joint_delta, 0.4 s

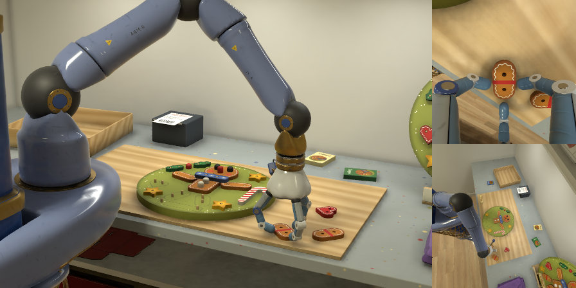R joints 34 53 -34 100 43 40 -15, 302 -409 18, 0 0 -100, 23 -97 0, 49, tips 0 -32 134, 28 16 133, -28 16 133. Torso joints 540. Base. Camera -1009 -859 650, 86 41 -30, 43 -90 2

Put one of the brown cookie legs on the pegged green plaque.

R504507507500506490495499t500500500i500500500m499500500 B500500500
